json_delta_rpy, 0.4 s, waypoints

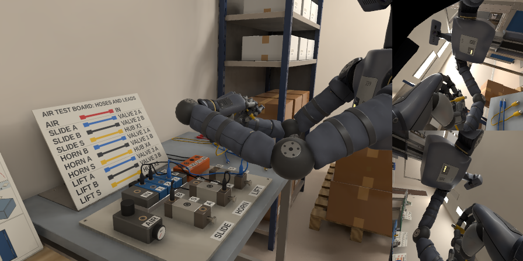R 442 -24 1052, -14 99 -2, -76 -9 64, 0, tips 18 35 106, 19 55 107, 6 45 63, -10 43 56, -22 41 51. L 466 9 1054, -35 -78 -52, 76 9 -64, 12, tips 18 -28 107, 17 -67 108, 6 -44 74, -10 -41 66, -21 -39 59. Base. Camera 448 938 1251, 18 -95 -25, -98 -19 0

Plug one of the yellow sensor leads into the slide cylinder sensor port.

{"right": {"position": {"x": 0.0, "y": 0.0, "z": 0.1}, "thumb": {"thumb_x": 2.8, "thumb_y": 18.4, "thumb_z": -9.5}, "index": {"index_x": 4.0, "index_y": -18.7, "index_z": -14.7}, "middle": {"middle_x": 0.0, "middle_y": 0.0, "middle_z": -0.1}, "ring": {"ring_x": -0.2, "ring_y": -0.5, "ring_z": -0.5}, "little": {"little_x": 0.5, "little_y": -0.4, "little_z": 0.4}}, "left": {"thumb": {"thumb_x": -0.2, "thumb_y": -0.2, "thumb_z": -0.5}, "index": {"index_x": -0.1, "index_y": 0.1, "index_z": 0.7}, "middle": {"middle_x": 0.0, "middle_y": -0.1, "middle_z": 0.0}, "ring": {"ring_x": 0.0, "ring_y": 0.0, "ring_z": 0.1}, "little": {"little_x": -0.4, "little_y": -0.1, "little_z": -0.8}}}
